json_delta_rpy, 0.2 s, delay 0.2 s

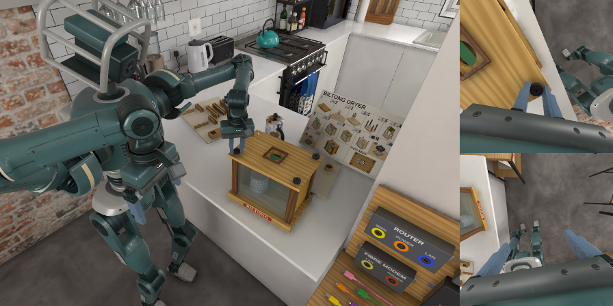R 357 -207 439, 0 0 -100, 0 -100 0, 110. L 338 210 258, 0 -1 -100, -81 -59 1, 25. Base. Camera 676 -482 899, -36 67 -65, 89 47 0

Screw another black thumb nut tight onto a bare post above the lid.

{"left": {"position": {"x": -0.3, "y": 0.4, "z": 0.0}, "rotation": {"roll": -0.1, "pitch": -0.1, "yaw": -0.2}, "grip": 0.16}}
